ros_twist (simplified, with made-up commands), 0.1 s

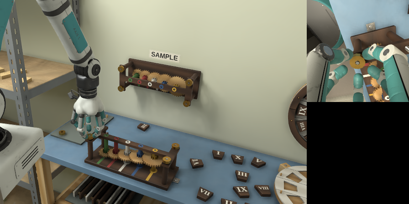R 419 -138 137, 0 1 -100, 10 -99 -1, 36, tips 0 -26 147, 25 -9 147, 14 22 147, -15 22 147, -25 -8 146. Base. Camera -422 -462 688, 90 10 -43, 14 -99 6

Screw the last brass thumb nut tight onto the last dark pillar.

twist: {linear: {x: 0.001, y: 0.001, z: 0.009}, angular: {x: 0.01, y: 0.00, z: 1.97}}
gripper: {position: 0.037}
thumb: {thumb_x: 0.000, thumb_y: 0.000, thumb_z: 0.000}
index: {index_x: 0.000, index_y: 0.000, index_z: 0.000}
middle: {middle_x: 0.000, middle_y: 0.000, middle_z: 0.000}
ring: {ring_x: 0.000, ring_y: 0.000, ring_z: 0.000}
little: {little_x: 0.000, little_y: 0.000, little_z: 0.000}
cmd_vel: {linear: {x: 0.000, y: 0.000}, angular: {z: 0.00}}
